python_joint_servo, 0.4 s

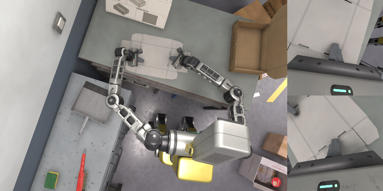R joints 74 1 -86 60 -105 49 -2, 564 138 19, 31 52 -80, 87 -50 1, 0. L joints 63 54 -63 60 -70 82 -86, 522 333 19, 6 -58 -81, -100 -7 -2, 0. Torso joints 396. Base. Camera 197 297 1256, 7 0 -100, 11 -99 1
right.servo_j([1.298, 0.012, -1.494, 1.042, -1.833, 0.848, -0.027])
right.gripper.move(0.000)
left.servo_j([1.096, 0.936, -1.093, 1.053, -1.230, 1.431, -1.509])
left.gripper.move(0.000)
torso.move(0.396)
base.move(0.000, 0.000, 0.000)

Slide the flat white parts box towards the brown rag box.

right.servo_j([1.261, 0.315, -1.482, 1.380, -1.760, 0.880, -0.162])
left.servo_j([1.015, 0.985, -1.109, 1.410, -1.257, 1.294, -1.293])
